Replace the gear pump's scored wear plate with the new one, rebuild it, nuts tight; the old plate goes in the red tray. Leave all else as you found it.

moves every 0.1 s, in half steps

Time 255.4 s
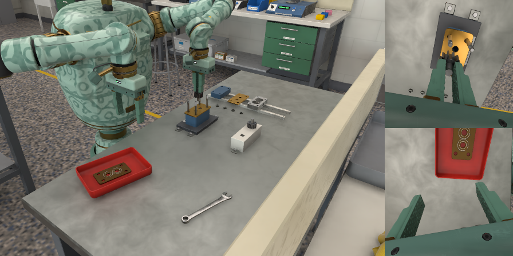C531 R456604447499600500421499561074e386554430 L507615519501600498420501560011e535548585

L489546513
L498542501
L500530500
L498516501
hold
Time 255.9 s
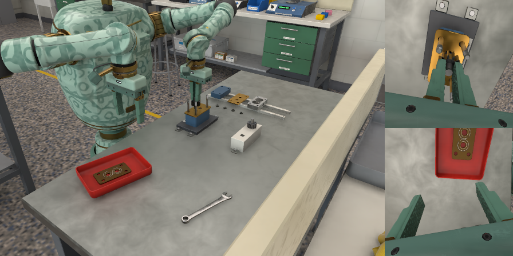C531 R456604447499600500421499561074e386554430 L505625520500600499420501560011e536554584

hold
hold
L500504500
L501510502
L501512502
L500510500
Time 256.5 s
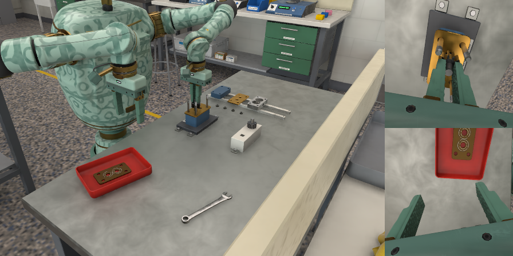C531 R456604447499600500421499561074e386554430 L505627520500600499420501560011e537555584

L498506501
hold
hold
hold
L498504501
L498512501
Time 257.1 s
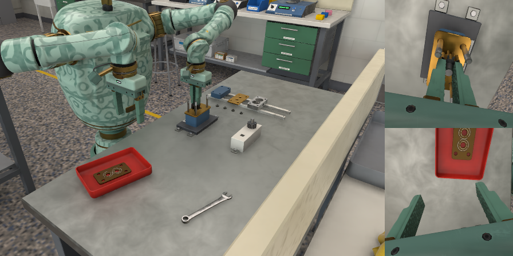C531 R456604447499600500421499561074e386554430 L505628520500600499420501560011e537556583

L500514500
L501512502
hold
L500500500500500500500
hold
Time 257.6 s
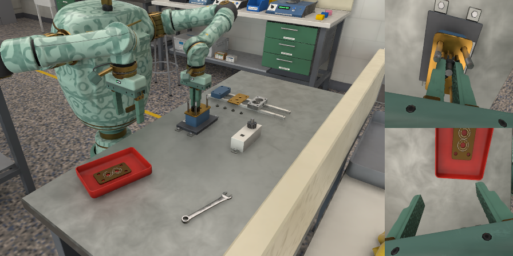C531 R456604447500600500421499561074e386554430 L505631520500600499420501560011e537558583

hold
L499500503500500500515
hold
L500500500
hold
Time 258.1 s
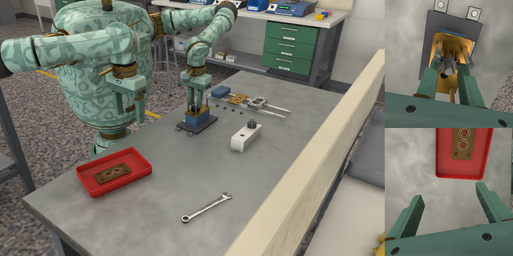C531 R456604447499600500421499561074e386554430 L505631520500600499420500560026e537558583

hold
hold
L498486501
L498470501
L498456501
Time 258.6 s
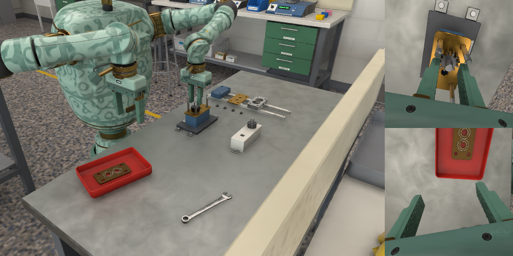C531 R456604447499600500421499561074e386554430 L505627520500600499420500560026e537556583

L504450500500500500503
L522456491
L545468478
L569484468
L586498461
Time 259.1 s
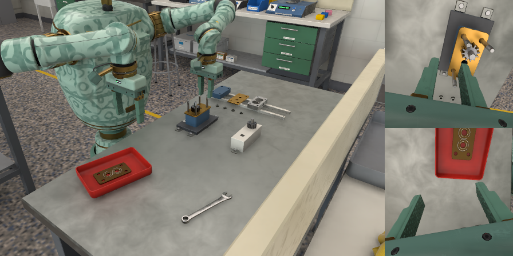C531 R456604447500600500421499561074e386554430 L517618515499600499420500560029e536552585

L591504459499500498500
L593504458
L593504458
L593504458
L593506458
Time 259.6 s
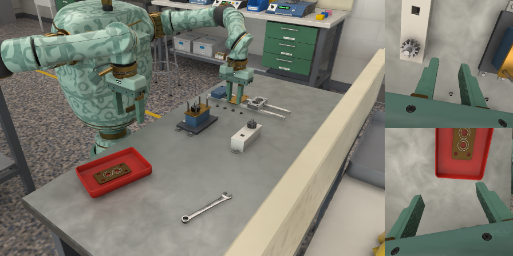C531 R456604447500600500421499561074e386554430 L542619503499600499420500560029e536559577

L588512461
L569526468
L549540477
L529546487
L512542493
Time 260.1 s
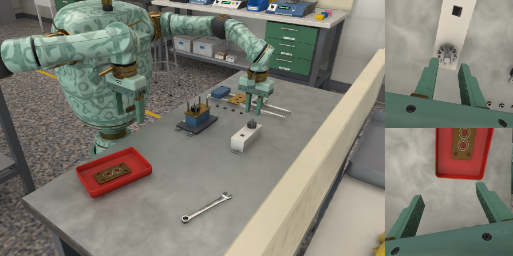C531 R456604447499600500421499561074e386554430 L556628497499600499420500560029e533567566

L504526498
hold
hold
hold
L500510500
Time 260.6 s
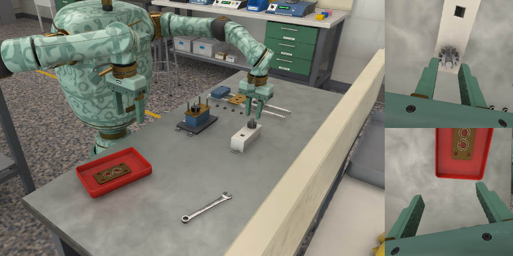C531 R456604447500600500421499561074e386554430 L557630497500600499420501560029e533569566

L500520500
L498524501
L498520501e501504497
L498512501
L500504500
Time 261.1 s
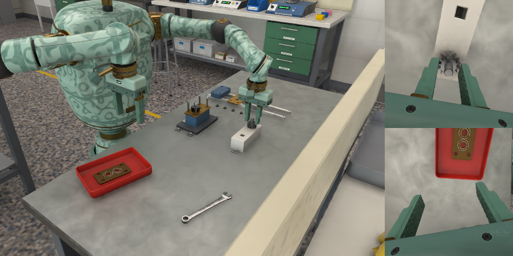C531 R456604447499600500421499561074e386555430 L557636497500600499420501560029e533572565

hold
hold
L498498501500500500471
hold
hold
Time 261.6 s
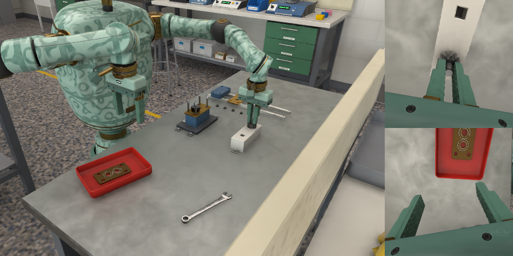C531 R456604447499600500421499561074e386555430 L557636497500600499420501560011e533572565

hold
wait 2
L500478500
L500456500
L498440501
L496434502
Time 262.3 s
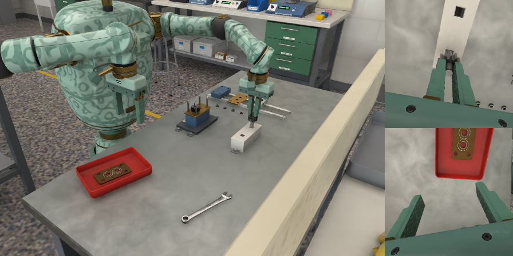C531 R456604447499600500421499561074e386555430 L557626497500600499420501560011e533568566

L490430507
L480434513
L454450529
L428470544e516460560
L413484557e516466569
